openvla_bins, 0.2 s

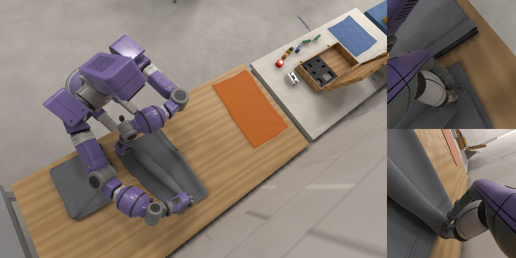R -29 377 928, 38 51 77, 72 -69 10, 2, tips 15 35 126, 21 54 126, 3 52 127, -12 47 122. L -347 85 963, 13 12 98, 78 -62 -3, 0, tips 16 -49 123, 21 -64 125, 4 -62 125, -12 -60 121. Base. Camera 1868, 12 -31 -94

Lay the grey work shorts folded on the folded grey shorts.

125 131 132 130 128 126 0 128 128 128 128 128 128 128 128 128 128 128 128 119 136 137 130 130 127 0 128 128 128 128 128 128 128 128 128 128 128 128 128 128 128
